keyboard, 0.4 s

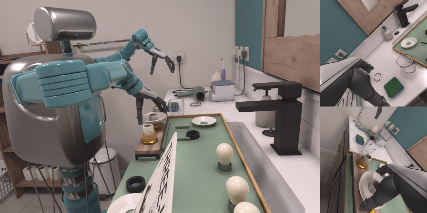R -67 268 782, 0 100 0, 78 0 63, 96, tips 15 3 126, 22 116 118, 4 117 120. L -3 141 1178, 0 100 0, -99 0 11, 96, tips 15 12 123, 21 -106 124, 4 -106 125. Base. Camera 368, -3 28 96, 100 9 0

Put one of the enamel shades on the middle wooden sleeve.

R> q1 thumb 0 -11 -1 index 0 6 -4 middle 0 6 -3
